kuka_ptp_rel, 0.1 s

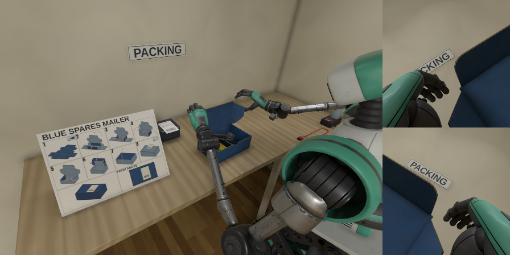R joints 79 72 -85 121 -41 -34 118, 601 -172 1008, 81 29 -51, 48 17 86, 63, tips 12 8 124, 21 85 125, 4 86 125, -12 86 122, -28 88 109. L joints 23 25 -12 117 32 -24 -1, 614 123 1007, 79 -35 -50, -45 22 -86, 62, tips 12 -8 124, 21 -85 125, 4 -85 125, -13 -86 122, -26 -84 111. Torso joints 206. Base. Camera -2 669 1456, 66 -55 -52, -63 -78 3

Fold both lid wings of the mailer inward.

R: PTP_REL {A1 2.65, A2 -0.03, A3 -2.52, A4 0.82, A5 1.05, A6 -0.38, A7 -0.39}
R: GRIP(62.5)
R: SET_thumb({thumb_x 1.0, thumb_y 0.0, thumb_z -0.1})
L: PTP_REL {A1 0.01, A2 -0.50, A3 -0.23, A4 0.88, A5 -0.67, A6 -1.39, A7 0.23}
L: GRIP(62.5)
L: SET_thumb({thumb_x 1.9, thumb_y -0.5, thumb_z 0.0})
L: SET_little({little_x 0.4, little_y 1.5, little_z 0.8})
SET_torso({t1 -1.0})
